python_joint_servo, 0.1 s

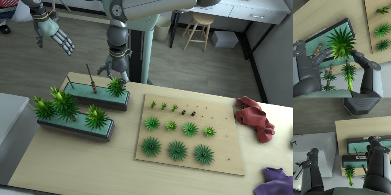R joints 154 62 -133 135 -84 30 64, 371 -319 252, 0 0 -100, 0 100 0, 126, tips 0 -75 145, 23 74 147, 0 74 147, -23 74 147. L joints 123 14 -110 111 -65 17 67, 479 0 203, 14 -6 -99, 50 87 2, 46, tips 0 33 145, 23 -94 136, 0 -31 146, -23 -93 136. Torso joints 694. Base. Camera 936 159 805, -55 -1 -84, -14 99 8
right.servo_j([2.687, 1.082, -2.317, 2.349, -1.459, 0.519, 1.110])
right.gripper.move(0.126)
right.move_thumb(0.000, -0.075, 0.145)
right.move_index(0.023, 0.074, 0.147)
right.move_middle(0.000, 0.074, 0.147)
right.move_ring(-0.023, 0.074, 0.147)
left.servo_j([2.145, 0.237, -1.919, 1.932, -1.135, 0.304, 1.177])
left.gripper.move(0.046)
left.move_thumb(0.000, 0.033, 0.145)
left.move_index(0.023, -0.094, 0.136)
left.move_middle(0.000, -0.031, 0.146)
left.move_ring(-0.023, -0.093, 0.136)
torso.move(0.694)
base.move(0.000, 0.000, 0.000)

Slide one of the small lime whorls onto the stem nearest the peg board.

left.servo_j([2.147, 0.236, -1.917, 1.931, -1.137, 0.307, 1.178])
left.move_thumb(0.000, 0.034, 0.145)
left.move_middle(0.000, -0.032, 0.146)
